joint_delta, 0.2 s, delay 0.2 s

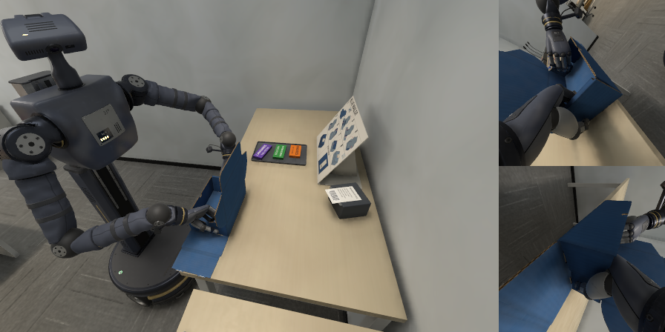R joints 12 19 -26 104 37 -53 -90, 557 -86 27, 80 -4 -60, -8 98 -17, 0, tips 15 41 124, 21 54 125, 5 52 125, -12 51 120, -27 53 108. L joints 49 48 -70 96 85 -43 -56, 522 139 23, 26 -4 -97, -7 100 -6, 17, tips 15 -34 123, 21 -66 124, 3 -66 125, -12 -65 122, -27 -67 110. Torso joints 663. Base. Camera 879 -511 721, -29 73 -62, 94 33 -6

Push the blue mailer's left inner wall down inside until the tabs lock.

R498500499496500506496500t498521491i499484492m500496498r500500500l501500500 L447528525526516594401483t503478492i500511497m501513496r500506498l500502500 B500500500
